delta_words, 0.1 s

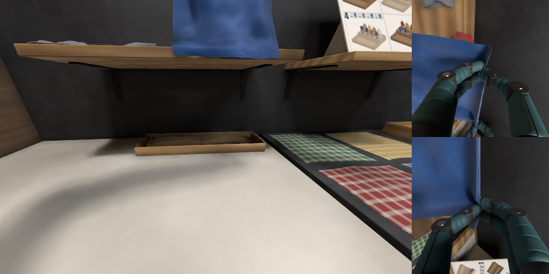R 130 -236 416, -12 47 88, -6 -88 47, 0, tips 0 -8 145, 12 6 147, -12 5 146. L -28 -233 398, -11 47 88, -6 -88 46, 0, tips 0 8 145, 12 -3 147, -12 -4 147. Base. Head -5 22. Camera 250, 0 38 93, 100 0 0

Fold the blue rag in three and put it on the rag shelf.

R right 3 down 1 away 1 tipaway 0 open 1t500523486i500480489m500481490 L left 2 down 1 away 1 tipaway 0t500476486i500521488m500520489 B500500500
